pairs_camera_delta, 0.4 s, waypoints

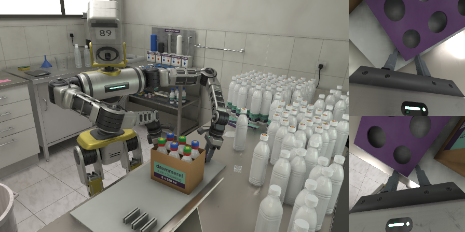R -61 186 1270, 22 89 41, 15 38 -91, 45. L 157 197 1260, -28 90 33, -14 -38 91, 45. Base. Camera 687, 3 -92 -38

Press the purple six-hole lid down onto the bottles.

R: position x=+3 y=-14 z=-6 rotation rx=+0.1 ry=+0.2 rz=-0.4 grip=-1 | L: position x=-2 y=-14 z=-6 rotation rx=+0.1 ry=-0.1 rz=+0.5 grip=-1 | base forward=+0 left=+0 turn_left=+0.0
